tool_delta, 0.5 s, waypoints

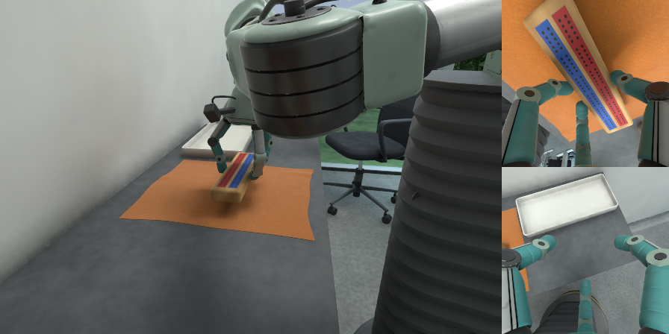R 162 72 847, -61 72 32, 72 35 60, 84, tips 0 -50 146, 43 25 147, -43 25 146. L -5 215 554, -5 100 0, -98 -5 18, 45, tips 0 44 147, 18 -16 144, -18 -16 144. Base. Camera 1060, 0 36 93, 100 -1 0

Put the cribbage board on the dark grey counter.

R500500500500500500501t500500500i500500500m500501500 L500498525499500500484t500484497i494509496m505510497
